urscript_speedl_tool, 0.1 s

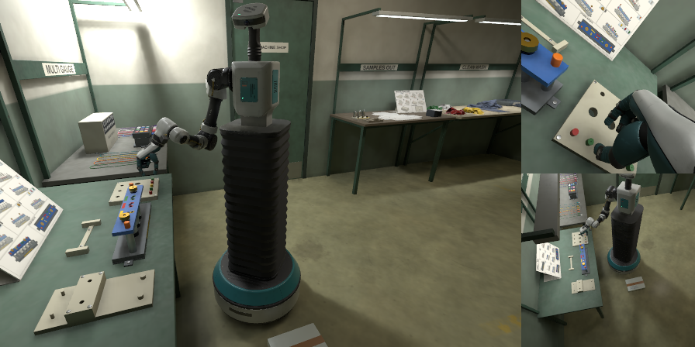R -506 442 1101, 0 100 0, -94 0 -33, 19, tips 15 23 125, 15 69 126, 6 43 75, -10 40 66, -22 39 59. Base. Camera 555, 0 38 93, 100 0 0

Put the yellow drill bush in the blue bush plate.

speedl(in_tool([-0.140, 0.011, 0.085, 0.00, 0.01, 0.38]), a=5)
rq_move(231)
set_thumb([0.000, 0.040, 0.000])
set_index([0.001, -0.035, 0.000])
set_middle([0.000, 0.000, 0.000])
set_ring([0.000, 0.000, 0.000])
set_little([0.000, 0.000, 0.000])
set_base([0.000, 0.000, 0.00])
